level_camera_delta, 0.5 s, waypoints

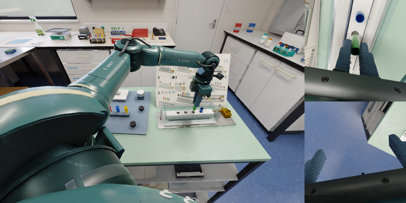R 356 72 71, 0 100 0, -68 0 74, 110. L 214 400 465, 0 100 0, 6 0 -100, 15. Base. Head 47 40. Camera 514, 0 64 77, 100 0 0

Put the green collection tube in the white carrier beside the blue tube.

R500500500 L500525501500500500485 E499500
